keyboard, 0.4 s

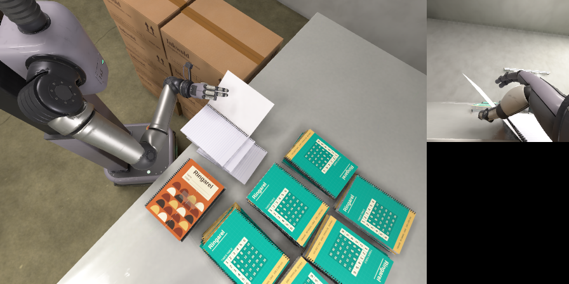R 49 644 419, 98 19 -3, 13 -78 -61, 66, tips 13 0 105, 20 79 105, 5 78 105, -8 34 56. Camera 1575, 2 94 34, 100 -3 0

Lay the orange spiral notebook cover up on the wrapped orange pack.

> a29 r7 s38 i22 l4
